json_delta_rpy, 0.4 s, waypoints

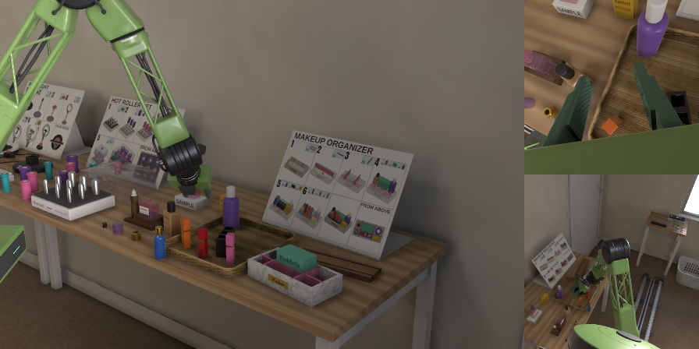R 683 205 143, 10 72 -69, 99 -13 0, 52. Base. Camera 832 -1494 745, 2 95 -31, 100 -2 0

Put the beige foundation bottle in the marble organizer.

{"arm": {"position": {"x": -86.0, "y": 76.0, "z": -16.8}, "rotation": {"roll": -0.8, "pitch": 0.3, "yaw": 13.1}}, "base": {"forward": 0.1, "left": 0.0, "turn_left": 0.0}}
